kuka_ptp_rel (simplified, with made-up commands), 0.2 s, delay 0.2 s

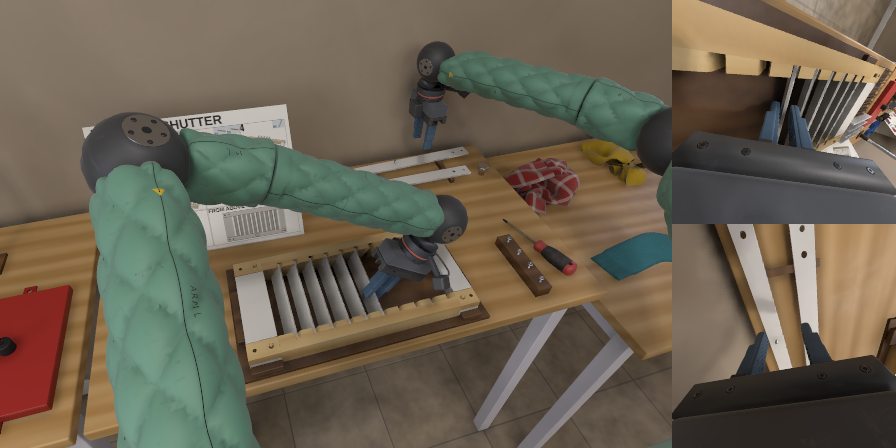R joints 99 35 -103 65 -80 86 118, 997 -309 108, 0 1 -100, -100 -3 0, 47. L joints 108 10 -116 110 102 -98 93, 612 -32 39, 0 57 -82, 1 82 57, 14. Torso joints 598. Base. Camera 139 193 736, 68 -21 -70, -29 -96 1

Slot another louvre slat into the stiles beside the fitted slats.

L: PTP_REL {A1 1.16, A2 0.61, A3 1.39, A4 0.33, A5 0.07, A6 -0.63, A7 -2.25}
